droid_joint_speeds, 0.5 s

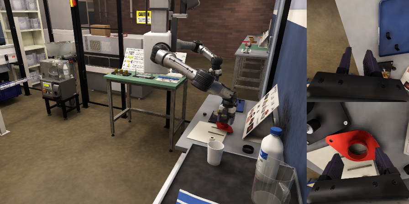R joints 75 44 -108 95 75 -67 -7, 497 -263 63, -4 -7 -100, 89 -45 0, 74. L joints 78 56 -96 117 76 -78 -63, 441 259 179, 0 -1 -100, 82 -58 1, 30. Torso joints 469. Camera 276 -1651 746, -17 91 -39, 98 19 1

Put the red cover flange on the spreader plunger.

[-0.08, -0.04, -0.01, -0.09, -0.04, 0.07, -0.02, 0.22, 0.00, 0.00, 0.00, 0.00, 0.00, 0.00, 0.00, 0.68, 0.000]
